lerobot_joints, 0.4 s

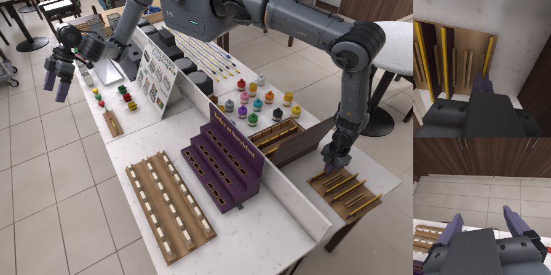R joints 30 20 -37 117 57 -101 -16, 571 -180 406, 65 0 -76, 0 -100 0, 94. L joints -28 88 -78 84 16 4 72, -55 640 39, 0 0 -100, -32 -95 0, 3. Torso joints 674. Base. Camera 690 740 922, -45 -51 -73, -69 72 -6
{"right_j1.pos": 29.9, "right_j2.pos": 20.0, "right_j3.pos": -37.2, "right_j4.pos": 116.5, "right_j5.pos": 57.2, "right_j6.pos": -100.9, "right_j7.pos": -15.9, "right_grip.pos": 100, "left_j1.pos": -28.2, "left_j2.pos": 87.7, "left_j3.pos": -78.0, "left_j4.pos": 83.8, "left_j5.pos": 16.1, "left_j6.pos": 4.0, "left_j7.pos": 72.2, "left_grip.pos": 3, "t1.pos": 674.1, "forward.pos": 0.0, "left.pos": 0.0, "turn_left.pos": 0.0}

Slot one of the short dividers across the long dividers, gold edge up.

{"right_j1.pos": 29.9, "right_j2.pos": 20.0, "right_j3.pos": -37.3, "right_j4.pos": 116.6, "right_j5.pos": 57.2, "right_j6.pos": -100.9, "right_j7.pos": -15.9, "right_grip.pos": 100, "left_j1.pos": -30.1, "left_j2.pos": 92.2, "left_j3.pos": -79.7, "left_j4.pos": 88.1, "left_j5.pos": 19.7, "left_j6.pos": 3.7, "left_j7.pos": 74.3, "left_grip.pos": 0, "t1.pos": 674.2, "forward.pos": 0.0, "left.pos": 0.0, "turn_left.pos": 0.0}
